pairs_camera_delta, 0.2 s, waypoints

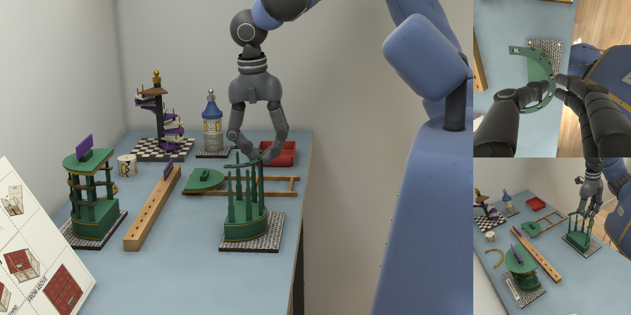R 51 -10 1658, 10 94 33, 99 -5 -16, 8, tips 0 -16 176, 15 14 178, -15 14 178. Base. Camera 1543, -4 -94 -34

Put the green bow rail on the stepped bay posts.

position x=+0 y=+1 z=+1 rotation rx=-0.1 ry=+0.0 rz=+0.0 grip=-8 thumb thumb_x=+0 thumb_y=+10 thumb_z=-4 index index_x=+0 index_y=-8 index_z=-3 middle middle_x=+0 middle_y=-8 middle_z=-3 | base forward=+0 left=+0 turn_left=+0.0
